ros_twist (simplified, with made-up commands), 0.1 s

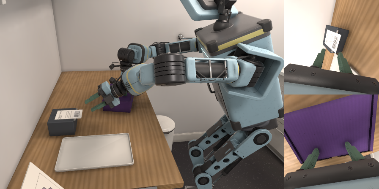R 556 -64 881, 0 0 -100, 1 -100 0, 79. L 682 210 927, 84 19 -51, -49 -12 -86, 38. Base. Camera 417 1021 1409, 4 -89 -45, -100 -6 4

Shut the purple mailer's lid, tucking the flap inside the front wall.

right_twist: {linear: {x: 0.043, y: -0.043, z: 0.125}, angular: {x: 0.17, y: -0.34, z: 0.56}}
right_gripper: {position: 0.059}
left_twist: {linear: {x: 0.083, y: -0.028, z: -0.111}, angular: {x: 0.20, y: -0.96, z: 0.00}}
left_gripper: {position: 0.029}
cmd_vel: {linear: {x: 0.000, y: 0.000}, angular: {z: 0.00}}
